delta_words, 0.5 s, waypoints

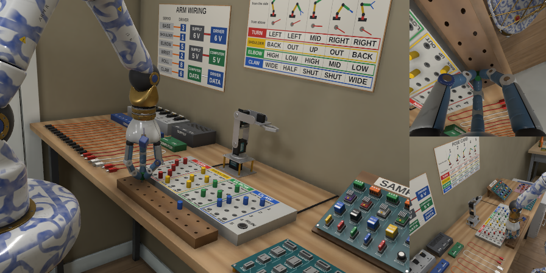R -135 392 915, 0 100 0, -93 0 35, 8, tips 0 -11 146, 10 6 146, -10 6 146. Base. Camera 415, 2 29 96, 100 -7 0

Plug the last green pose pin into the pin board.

R right 24 up 44 near 14 close 8t500511494i484491490m517491490 B500500500
